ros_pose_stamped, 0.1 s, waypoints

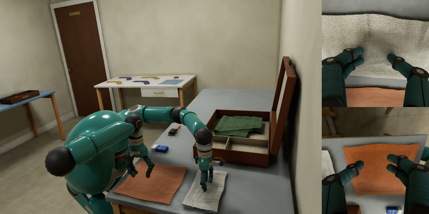R 385 -189 930, 0 -1 -100, -100 -9 0, 46, tips 0 -32 145, 12 31 146, -12 31 147. L 620 -36 830, 0 0 -100, 8 -100 0, 47, tips 0 33 145, 12 -31 146, -12 -31 146. Base. Camera 916 -888 1506, -47 82 -31, 88 46 -10
right_pose: {position: {x: 0.3845, y: -0.1888, z: 0.9303}, orientation: {x: 0.737, y: -0.675, z: 0.003, w: 0.004}}
right_gripper: {position: 0.0463}
right_thumb: {thumb_x: 0.0000, thumb_y: -0.0322, thumb_z: 0.1451}
right_index: {index_x: 0.0115, index_y: 0.0314, index_z: 0.1463}
right_middle: {middle_x: -0.0115, middle_y: 0.0311, middle_z: 0.1465}
left_pose: {position: {x: 0.6204, y: -0.0364, z: 0.8296}, orientation: {x: -0.999, y: -0.041, z: -0.001, w: 0.002}}
left_gripper: {position: 0.0469}
left_thumb: {thumb_x: 0.0000, thumb_y: 0.0327, thumb_z: 0.1451}
left_index: {index_x: 0.0115, index_y: -0.0312, index_z: 0.1463}
left_middle: {middle_x: -0.0115, middle_y: -0.0313, middle_z: 0.1463}
base: {forward: 0.0000, left: 0.0000, turn_left: 0.000}

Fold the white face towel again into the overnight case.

right_pose: {position: {x: 0.3849, y: -0.1886, z: 0.9303}, orientation: {x: 0.737, y: -0.675, z: 0.003, w: 0.004}}
right_thumb: {thumb_x: 0.0000, thumb_y: -0.0328, thumb_z: 0.1451}
right_index: {index_x: 0.0115, index_y: 0.0314, index_z: 0.1462}
right_middle: {middle_x: -0.0115, middle_y: 0.0312, middle_z: 0.1465}
left_pose: {position: {x: 0.6203, y: -0.0362, z: 0.8246}, orientation: {x: -0.999, y: -0.036, z: -0.002, w: 0.001}}
left_gripper: {position: 0.0470}
left_thumb: {thumb_x: 0.0000, thumb_y: 0.0335, thumb_z: 0.1451}
left_index: {index_x: 0.0115, index_y: -0.0312, index_z: 0.1464}
left_middle: {middle_x: -0.0115, middle_y: -0.0312, middle_z: 0.1464}
